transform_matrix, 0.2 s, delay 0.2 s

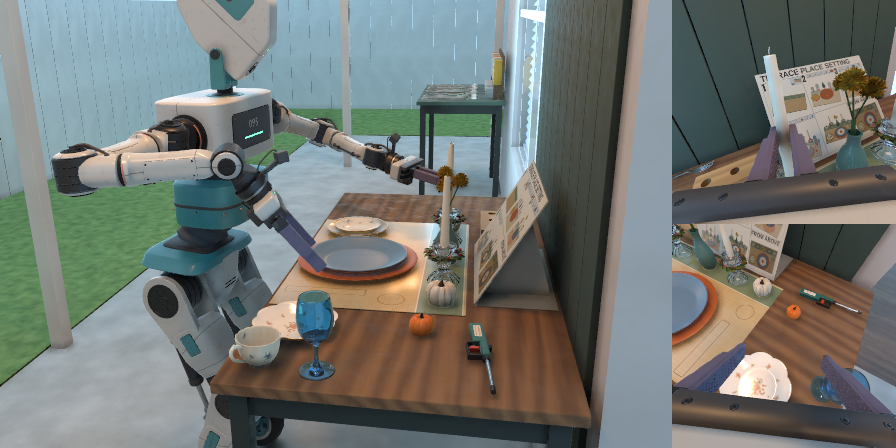R 471 -367 199, 52 33 -79, 53 -85 0, 128. L 610 313 190, 96 -18 -19, -19 -98 -1, 18. Base. Camera 1002 -1554 679, -36 88 -31, 93 37 -3
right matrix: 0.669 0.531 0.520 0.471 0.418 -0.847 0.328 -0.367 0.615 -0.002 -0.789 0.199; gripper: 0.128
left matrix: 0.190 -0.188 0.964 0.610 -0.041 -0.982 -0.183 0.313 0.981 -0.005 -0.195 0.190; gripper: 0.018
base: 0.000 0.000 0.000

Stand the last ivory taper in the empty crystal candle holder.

right matrix: 0.669 0.531 0.520 0.471 0.418 -0.847 0.328 -0.367 0.615 -0.002 -0.789 0.198
left matrix: 0.197 -0.187 0.963 0.611 -0.044 -0.982 -0.182 0.314 0.980 -0.006 -0.201 0.184; gripper: 0.000
